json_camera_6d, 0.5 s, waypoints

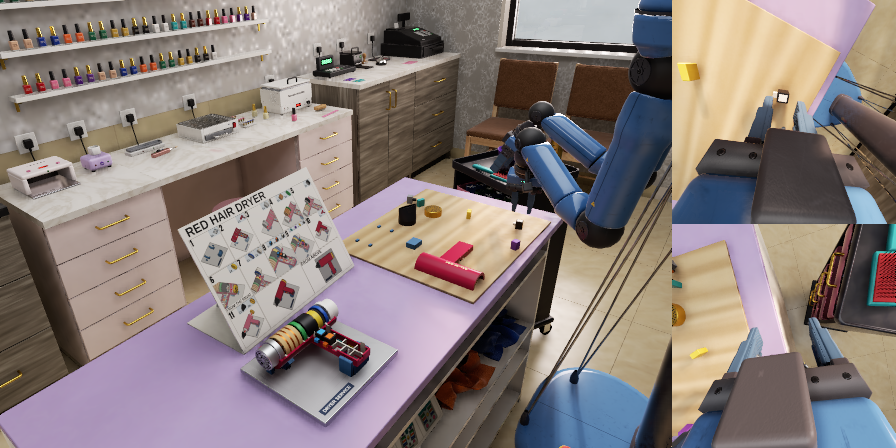R 560 -201 1676, -33 62 71, 69 -35 63, 68. L 554 -50 1465, 13 78 61, 89 18 -42, 32. Base. Camera 730, -4 -89 -46
{"right": {"position": [0.560, -0.201, 1.676], "rotation": [-0.641, -0.698, 0.318, 0.695, -0.353, 0.627], "gripper": 0.068}, "left": {"position": [0.554, -0.050, 1.465], "rotation": [0.433, -0.602, 0.671, 0.891, 0.178, -0.417], "gripper": 0.032}, "base": [0.000, 0.000, 0.000]}

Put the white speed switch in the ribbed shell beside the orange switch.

{"right": {"position": [0.560, -0.201, 1.676], "rotation": [-0.641, -0.698, 0.318, 0.695, -0.353, 0.627], "gripper": 0.068}, "left": {"position": [0.554, -0.014, 1.485], "rotation": [0.435, -0.596, 0.676, 0.891, 0.177, -0.417], "gripper": 0.032}, "base": [0.000, 0.000, 0.000]}
